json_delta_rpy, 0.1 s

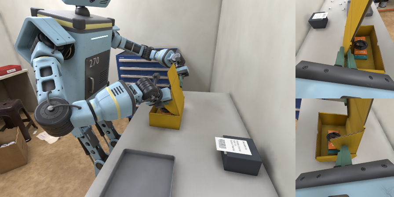R 495 -118 156, 25 74 -62, 93 -2 36, 0. L 542 91 163, 11 -84 -53, -95 7 -31, 6. Base. Camera 595 -809 518, -24 87 -44, 97 25 -5

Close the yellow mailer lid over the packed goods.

{"right": {"position": {"x": -4.4, "y": -0.1, "z": -6.2}, "rotation": {"roll": -0.1, "pitch": -4.3, "yaw": 0.0}}, "left": {"position": {"x": -5.7, "y": 0.2, "z": -2.8}, "rotation": {"roll": -0.2, "pitch": -4.6, "yaw": 0.2}, "grip": 0.00}}
